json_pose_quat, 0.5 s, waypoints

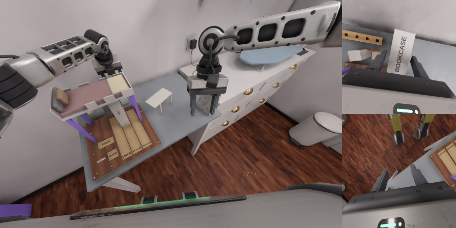R 353 -140 221, -34 0 -94, 0 100 0, 60. L 658 251 169, 31 15 -94, 41 -91 -1, 66. Base. Head -5 53. Camera 114 -7 538, 60 -5 -80, -9 -100 0
{"right": {"position": [0.353, -0.140, 0.221], "rotation": [0.173, 0.000, -0.985, 0.001], "gripper": 0.060}, "left": {"position": [0.658, 0.251, 0.169], "rotation": [0.039, -0.963, -0.207, -0.170], "gripper": 0.066}, "base": [0.000, 0.000, 0.000], "head": [-0.088, 0.926]}

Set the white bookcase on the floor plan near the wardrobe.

{"left": {"position": [0.657, 0.251, 0.177], "gripper": 0.034}, "head": [-0.086, 0.925]}
